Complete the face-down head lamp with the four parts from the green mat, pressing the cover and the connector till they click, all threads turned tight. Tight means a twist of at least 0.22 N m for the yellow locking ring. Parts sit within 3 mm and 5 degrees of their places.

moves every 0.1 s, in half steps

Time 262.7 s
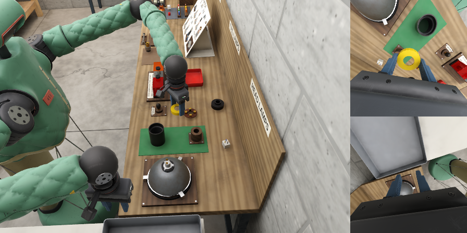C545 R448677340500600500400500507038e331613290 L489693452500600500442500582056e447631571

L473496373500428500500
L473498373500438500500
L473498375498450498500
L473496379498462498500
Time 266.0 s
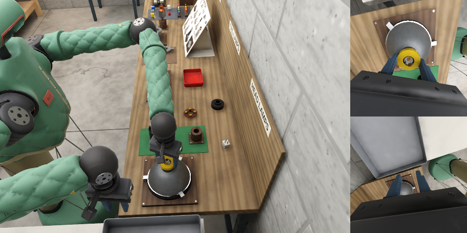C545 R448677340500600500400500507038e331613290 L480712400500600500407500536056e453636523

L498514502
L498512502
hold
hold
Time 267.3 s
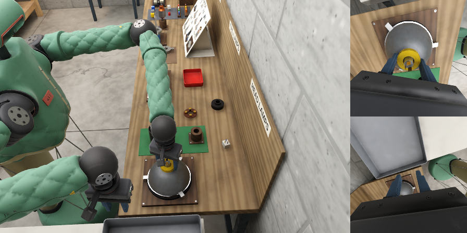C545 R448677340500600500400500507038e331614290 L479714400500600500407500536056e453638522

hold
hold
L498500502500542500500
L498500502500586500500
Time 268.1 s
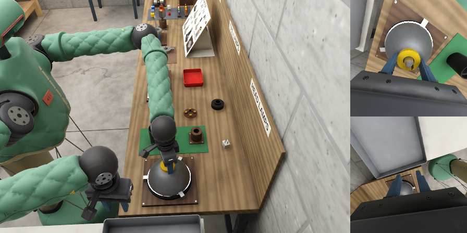C545 R448677340500600500400500507038e331613290 L480714400500600500469500595056e454643523

L498500502500610500500
L498500500500612500500
L498500500500610500500
L498500500500610500500
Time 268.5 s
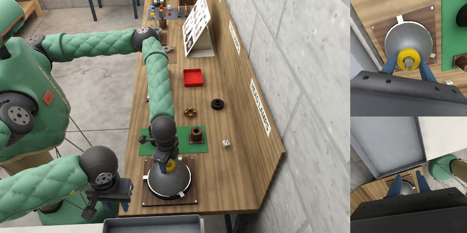C545 R448677340500600500400500507038e331613290 L480715400500600500553500585056e454647524

L498500500500612500500
L496500500500610500500
L496500500500612500500
L496500500500610500500
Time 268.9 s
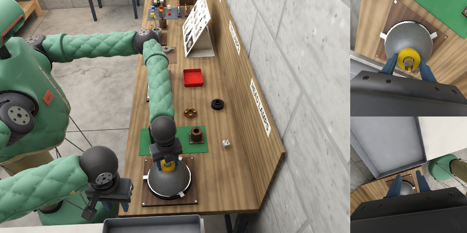C545 R448677340500600500400500507038e331613290 L479715400500600500598500522056e455650524

L496500500500610500500
L496500500500610500500
L496500502500612500500
L496500502500612500500
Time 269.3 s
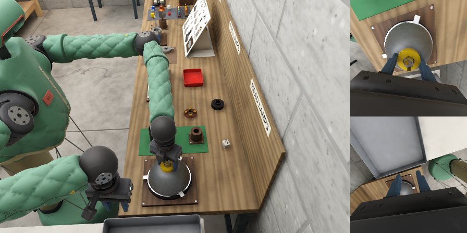C545 R448677340500600500400500507038e331613290 L479715400500600500584500446056e455652524

L496500502500610500500
L496500502500610500500
L496500502500612500500
L496500502500612500500
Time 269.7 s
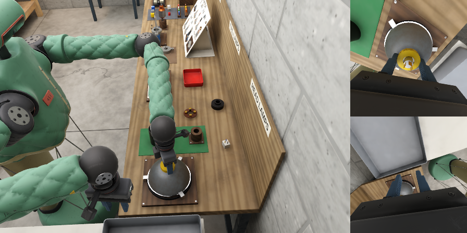C545 R448677340500600500400500507038e331613290 L479715400500600500521500402056e455654524

L496500502500612500500
L496500502500610500500
L496500504500610500500
L496500504500612500500
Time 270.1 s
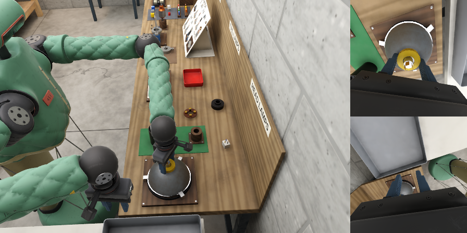C545 R448677340500600500400500507038e331613290 L479715400500600500446500416056e455656525

L496500504500610500500
L496500504500604500513
L496500504500568500500
hold
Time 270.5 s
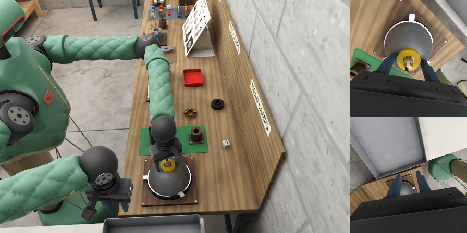C545 R448677340500600500400500507038e331613290 L479715400500600500408500460069e455657525

L498496502
L498494500500494500500
L498496500500456500500
L498496500500416498500
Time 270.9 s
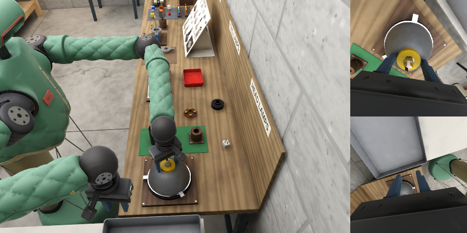C545 R448677340500600500400500507038e331613290 L479715400500600500418500443069e455657525

L498496502500396498500
L498496502500392500500
L498496502500392500500
L498496502500392500500
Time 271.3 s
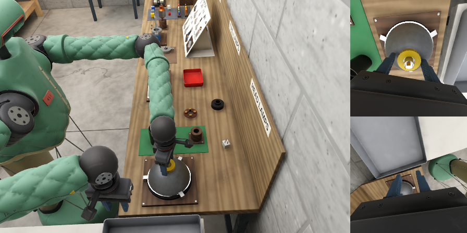C545 R448677340500600500400500507038e331613290 L479715400500600500482500402069e455655525

L496498502498392500500
L496498502498392500500
L498498502500390500500
L498496500500392500500
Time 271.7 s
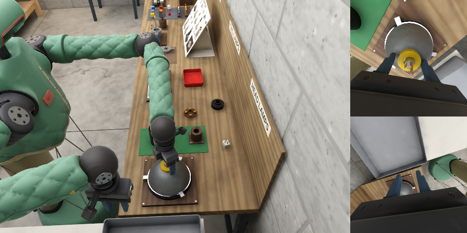C545 R448677340500600500400500507038e331613290 L479715400500600500556500417069e455654525

L498496500500392500500
L498496500500390500500e497490488
L498496502500390500500
L498496502500392500500
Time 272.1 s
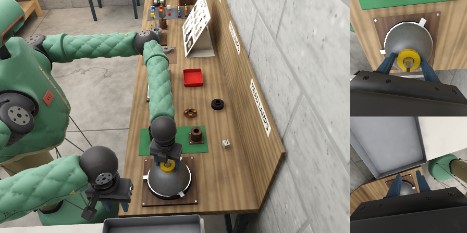C545 R448677340500600500400500507038e331613290 L479715400500600500598500481069e455651524

L496498502500394500500
L498498502500390498500
L498496500500392498500
L498496500498392500500
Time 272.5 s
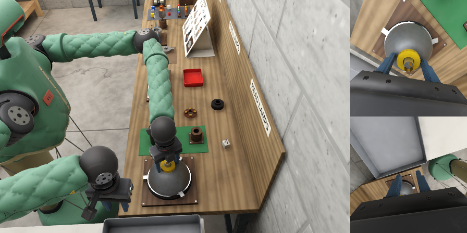C545 R448677340500600500400500507038e331613290 L479715400500600500583500556069e455649524

L496496502498392500500
L498496502500392500500
L498496502500390500500
L498498500500390500500
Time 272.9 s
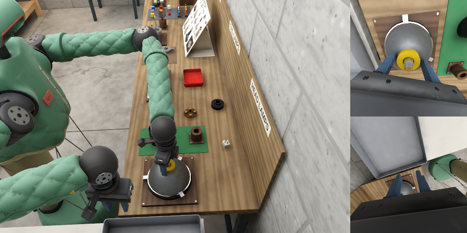C545 R448677340500600500400500507038e331613290 L479715400500600500519500598069e454646524

L498498502500390500500
L498496502500400500478
L498494502500432500500
hold
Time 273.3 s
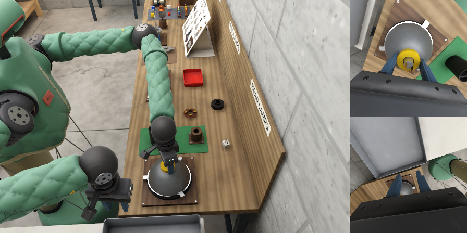C545 R448677340500600500400500507038e331613290 L479715400500600500462500592056e454643523

hold
hold
hold
L496498502500544500500
L496498502500588500500
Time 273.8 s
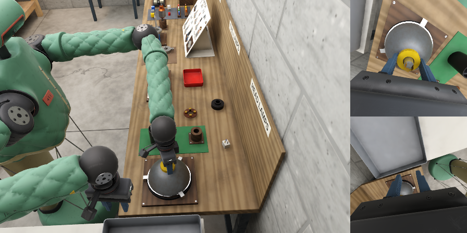C545 R448677340500600500400500507038e331613290 L479715400500600500480500598055e454643523

L496498502500610500500
L496498502500612500500
L496498502500610500500
L496498502500612500500
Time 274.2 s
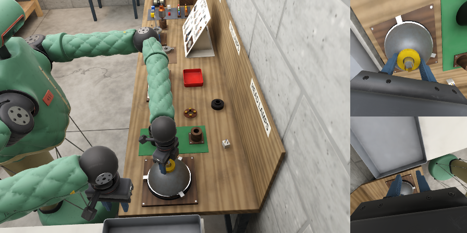C545 R448677340500600500400500507038e331613290 L479715400500600500556500583055e455647524

L496496502500614500500
L496496502500610500500
L496496502500610500500
L496496502500612500500
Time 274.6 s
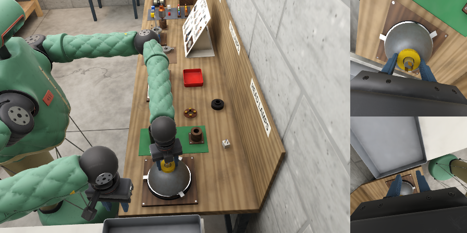C545 R448677340500600500400500507038e331613290 L479715400500600500598500517055e455650524

L496496502500610500500
L496496502500610500500
L496496502500612500500
L496496502500612500500
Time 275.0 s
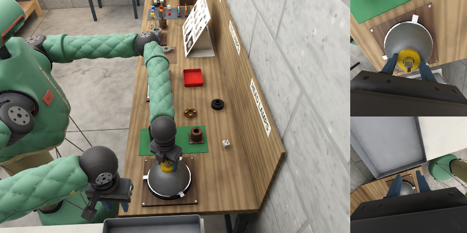C545 R448677340500600500400500507038e331613290 L479715400500600500582500442055e455653524

L496496502500610500500
L496496502500610500500
L496496502500598500500
L496496502500580500500
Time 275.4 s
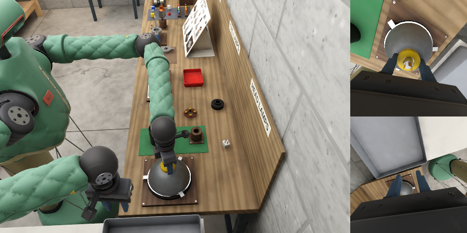C545 R448677340500600500400500507038e331613290 L479715400500600500522500402055e455654524

L496496502500564500500
L496496502500552500500
L496496502500544500500
L496496502500538500500
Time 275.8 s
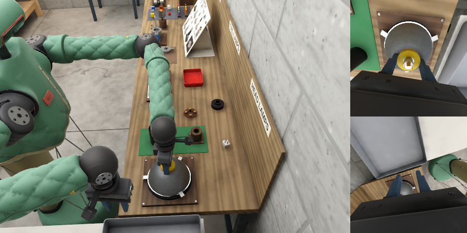C545 R448677340500600500400500507038e331613290 L479715400500600500489500401055e455655524

L496496502500530500500
L496496502500528500500
L496496502500526500500
L496496502500526500500
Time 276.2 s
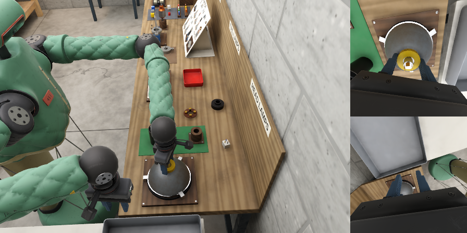C545 R448677340500600500400500507038e331613290 L479715400500600500466500406055e455656524

L496496502500526500500
L496496502500526500500
L496496502500526500500
L496496502500526500500
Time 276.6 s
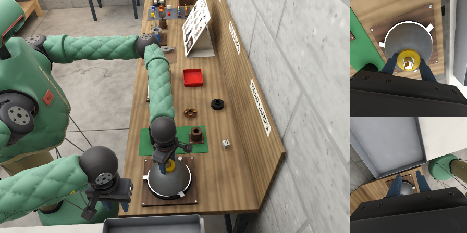C545 R448677340500600500400500507038e331613290 L479715400500600500449500414055e455656524

L498496502500492500500
hold
hold
hold
hold
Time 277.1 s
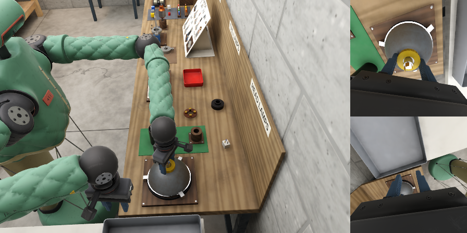C545 R448677340500600500400500507038e331613290 L479715400500600500454500411055e455656524

L498496502500504500500
L498496502500508500500
hold
hold
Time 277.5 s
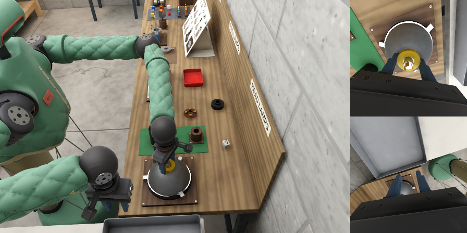C545 R448677340500600500400500507038e331613290 L479715400500600500451500413055e455656524

L498496502500504500518
hold
hold
hold
hold
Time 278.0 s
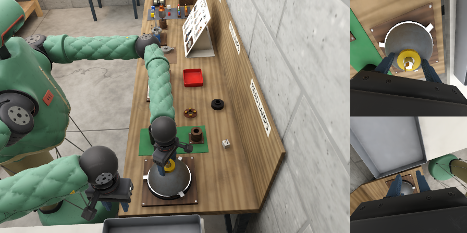C545 R448677340500600500400500507038e331613290 L480715400500600500450500413073e455656524

hold
L496484502500500500496
L496468502
L498442502
L498426504
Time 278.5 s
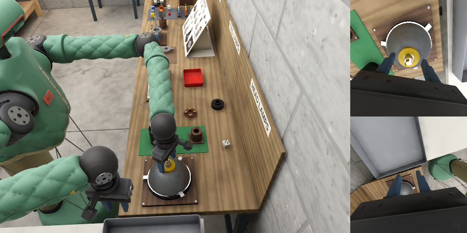C545 R448677340500600500400500507038e331613290 L479710400500600500450500413069e455653524

L507424518
L518436539500498498500
L536456572500496500500
L551472597500492500500
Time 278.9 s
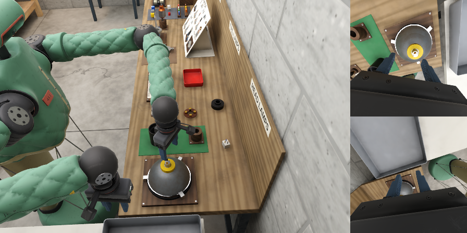C545 R448677340500600500400500507038e331613290 L483697407500600500451501413069e455646531

L560486613500490500500
L560494613500488500500
L563498617500486500500
L560498615500484500500
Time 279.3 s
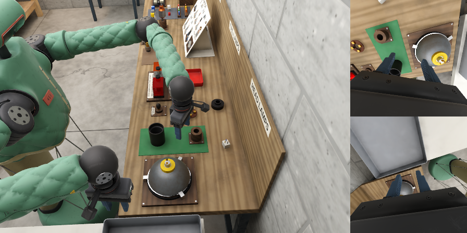C545 R448677340500600500400500507038e331613290 L495696428500600500457500409069e454647550

L558496613500484500500
L561496615500484500500
L560496613500484500500
L563496617500484500500
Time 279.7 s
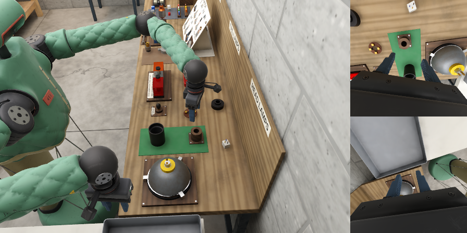C545 R448677340500600500400500507038e331613290 L510696454500600500469500405069e451648567

L563496617500484500500
L560498615502484498500
L560498615502484498500
L560500615500484500500
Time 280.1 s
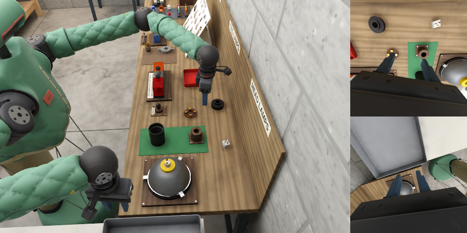C545 R448677340500600500400500507038e331613290 L523696478500600500481500402069e448649580

L558508613500486500500
L560520613500484500500e490510529
L554540603500486500500e493522522
L549560593500488498500
